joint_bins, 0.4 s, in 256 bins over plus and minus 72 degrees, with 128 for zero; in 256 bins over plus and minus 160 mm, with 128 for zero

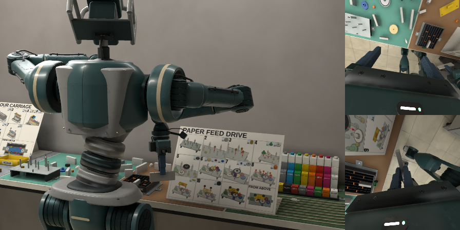R joints 83 34 -109 132 77 -81 -25, 254 -117 930, -11 -9 -99, -82 -56 15, 8. L joints 112 58 -101 120 104 -91 61, 380 229 1114, 0 0 -100, -1 -100 0, 110. Torso joints 474. Base. Camera -1216 -680 1408, 93 33 -17, 34 -94 1

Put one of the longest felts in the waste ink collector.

130 99 131 100 133 129 93 0 128 128 128 128 128 128 128 255 127 128 128 128
